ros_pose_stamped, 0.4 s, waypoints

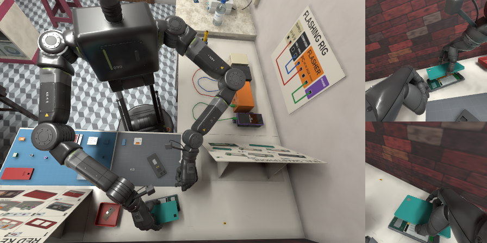R 681 -28 45, 7 49 -87, 99 -12 1, 46, tips 16 5 125, 15 87 125, 6 44 63, -10 43 56, -22 42 51. L 598 75 58, 25 -43 -87, -95 6 -30, 0, tips 21 -44 80, 18 -46 124, 6 -43 74, -10 -41 67, -22 -38 60. Base. Camera 632 16 825, -38 21 -90, 31 95 9
right_pose: {position: {x: 0.6807, y: -0.0277, z: 0.0453}, orientation: {x: -0.723, y: -0.642, z: -0.197, w: 0.166}}
right_gripper: {position: 0.0455}
right_thumb: {thumb_x: 0.0164, thumb_y: 0.0050, thumb_z: 0.1245}
right_index: {index_x: 0.0148, index_y: 0.0865, index_z: 0.1253}
right_middle: {middle_x: 0.0063, middle_y: 0.0445, middle_z: 0.0631}
right_ring: {ring_x: -0.0104, ring_y: 0.0428, ring_z: 0.0556}
right_little: {little_x: -0.0220, little_y: 0.0418, little_z: 0.0510}
left_pose: {position: {x: 0.5977, y: 0.0749, z: 0.0585}, orientation: {x: 0.638, y: -0.727, z: 0.250, w: 0.049}}
left_gripper: {position: 0.0000}
left_thumb: {thumb_x: 0.0212, thumb_y: -0.0440, thumb_z: 0.0802}
left_index: {index_x: 0.0176, index_y: -0.0457, index_z: 0.1238}
left_middle: {middle_x: 0.0063, middle_y: -0.0433, middle_z: 0.0741}
left_ring: {ring_x: -0.0104, ring_y: -0.0405, ring_z: 0.0666}
left_little: {little_x: -0.0222, little_y: -0.0382, little_z: 0.0599}
base: {forward: 0.0000, left: 0.0000, turn_left: 0.000}

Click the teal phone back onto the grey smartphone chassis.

right_pose: {position: {x: 0.6703, y: -0.0231, z: 0.0411}, orientation: {x: -0.715, y: -0.649, z: -0.203, w: 0.164}}
right_gripper: {position: 0.0303}
right_thumb: {thumb_x: 0.0172, thumb_y: 0.0210, thumb_z: 0.1243}
right_index: {index_x: 0.0158, index_y: 0.0716, index_z: 0.1244}
right_middle: {middle_x: 0.0063, middle_y: 0.0445, middle_z: 0.0630}
right_ring: {ring_x: -0.0106, ring_y: 0.0430, ring_z: 0.0552}
right_little: {little_x: -0.0216, little_y: 0.0419, little_z: 0.0512}
left_pose: {position: {x: 0.5977, y: 0.0751, z: 0.0584}, orientation: {x: 0.638, y: -0.727, z: 0.250, w: 0.049}}
left_thumb: {thumb_x: 0.0220, thumb_y: -0.0449, thumb_z: 0.0810}
left_index: {index_x: 0.0172, index_y: -0.0479, index_z: 0.1243}
left_middle: {middle_x: 0.0063, middle_y: -0.0433, middle_z: 0.0740}
left_ring: {ring_x: -0.0104, ring_y: -0.0403, ring_z: 0.0672}
left_little: {little_x: -0.0221, little_y: -0.0382, little_z: 0.0598}
base: {forward: 0.0000, left: 0.0001, turn_left: 0.000}
